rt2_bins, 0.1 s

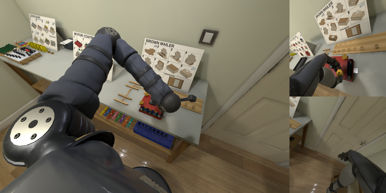R 357 -452 331, 0 0 -100, 100 0 0, 96, tips 15 -12 123, 21 106 124, 4 106 125, -13 107 122, -28 104 102. L 432 188 110, 2 -1 -100, -66 -76 -1, 17, tips 15 -31 124, 24 -63 125, 6 -64 125, -10 -43 56, -22 -42 51. Base. Head 38 50. Camera 110 47 618, 50 40 -77, 62 -78 0

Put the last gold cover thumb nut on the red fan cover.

0 128 128 128 128 128 128 0 128 128 128 128 128 128 128 128 128 128 128 128 128 128 128 128 128 127 128 128 128 249 128 128 128 128 128 128 128 128 128 128 128 128 128 128 128 128 128 128 128 128
